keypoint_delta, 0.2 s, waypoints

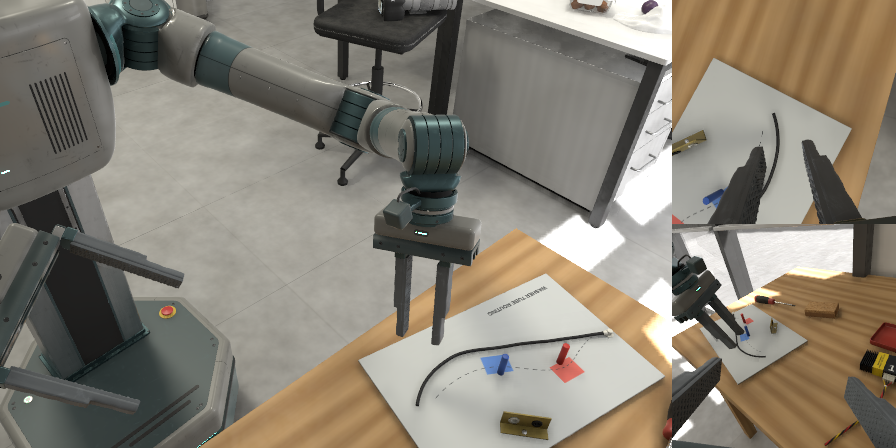R -195 471 372, 89 45 -2, -17 31 -94, 128. L 115 613 497, 0 94 -33, -90 14 41, 39. Camera 710, 0 65 76, 100 0 0

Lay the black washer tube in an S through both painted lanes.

R500500500500500500500500500 L509526473493495490492506511
